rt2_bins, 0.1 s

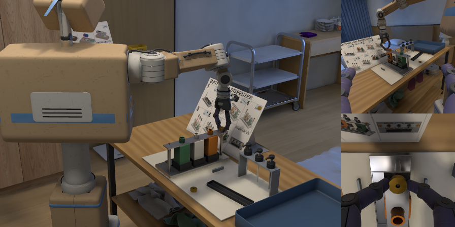R 398 -564 980, 0 0 -100, -85 -52 0, 21, tips 0 -19 146, 0 18 146. L 364 152 1161, -13 -99 -7, -99 14 -7, 126, tips 0 75 146, 0 -74 147. Base. Camera -1429 -368 1784, 93 2 -37, 2 -100 0

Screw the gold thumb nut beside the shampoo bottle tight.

0 128 128 128 128 128 86 243 128 129 128 128 127 127 128 128 128 128 128 128 0 128 128 128 128 128 128 128 128 128
